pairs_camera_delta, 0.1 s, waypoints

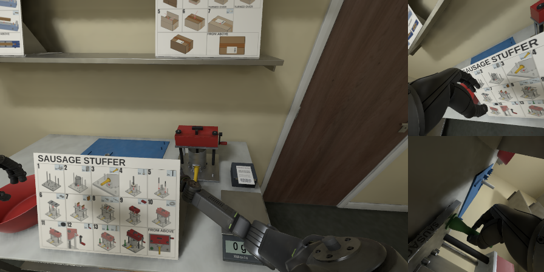R -139 175 750, 5 -35 94, -100 -5 3, 4, tips 13 27 104, 14 50 105, 6 38 53, -8 36 47, -18 35 43. L -432 114 313, 0 82 57, 43 51 -74, 36, tips 13 -15 104, 20 -64 106, 5 -64 105, -8 -34 55, -18 -33 50. Base. Head -25 35. Camera 646, 0 -82 -57

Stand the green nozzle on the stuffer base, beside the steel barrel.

R: position x=+0 y=+5 z=+2 grip=-4 thumb thumb_x=+2 thumb_y=+16 thumb_z=-6 index index_x=+3 index_y=-17 index_z=-7 middle middle_x=+0 middle_y=-1 middle_z=+1 ring ring_x=+0 ring_y=-1 ring_z=+1 little little_x=+1 little_y=-1 little_z=+1 | L: position x=+0 y=+1 z=+1 grip=+1 thumb thumb_x=+0 thumb_y=+0 thumb_z=+0 index index_x=+0 index_y=+0 index_z=+0 middle middle_x=+0 middle_y=+0 middle_z=+0 ring ring_x=+0 ring_y=+0 ring_z=-1 little little_x=+0 little_y=+0 little_z=+0 | base forward=+0 left=+0 turn_left=+0.0 | head pan=+0.1 tilt=+0.0
